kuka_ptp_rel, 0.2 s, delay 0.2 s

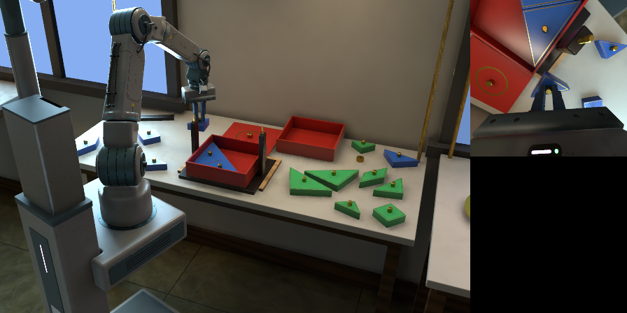R joints -39 30 -27 100 17 53 -55, 542 166 137, 0 0 -100, -87 50 0, 13. Torso joints 419. Base. Camera -656 -989 939, 67 55 -50, 64 -77 0

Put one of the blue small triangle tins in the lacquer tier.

PTP_REL {A1 0.66, A2 1.63, A3 -5.00, A4 -0.15, A5 3.87, A6 0.75, A7 10.34}
GRIP(0.0)
